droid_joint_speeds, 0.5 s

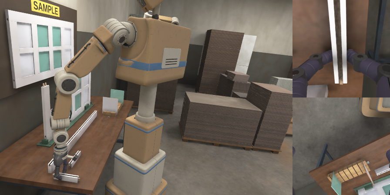R joints 116 2 72 133 83 30 39, 171 -496 1294, 0 0 -100, 0 100 0, 126, tips 0 -74 146, 0 74 147. L joints 28 40 -119 47 -8 0 53, 156 468 742, 0 0 -100, -52 85 0, 11, tips 0 13 145, 0 -15 146. Torso joints 748. Base. Camera -589 883 1453, 54 -79 -30, -80 -59 11

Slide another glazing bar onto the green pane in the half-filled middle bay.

[0.00, 0.00, 0.00, 0.00, 0.00, 0.00, 0.00, 0.00, 0.000, 0.000, 0.000, 0.000, 0.000, 0.000, 0.14, 0.20, -0.03, 0.40, -0.04, -0.18, -0.02, 1.00, 0.000, 0.000, 0.000, 0.000, 0.000, 0.000, 0.000, 0.000, 0.000, 0.000]
